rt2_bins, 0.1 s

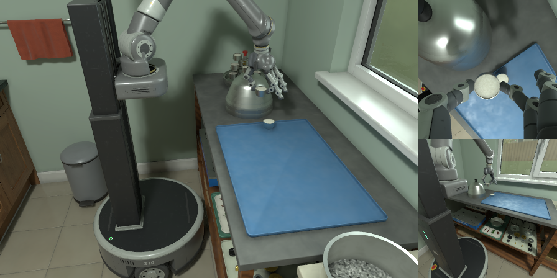R 575 -25 959, 11 13 -99, 78 -63 0, 46, tips 0 -36 176, 30 99 175, 0 33 178, -30 103 173. Base. Camera 178 -1257 1508, 11 84 -54, 99 -14 -2

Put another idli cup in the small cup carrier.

0 137 142 137 128 128 127 203 128 128 128 128 128 128 128 128 128 128 126 129 128 128 128
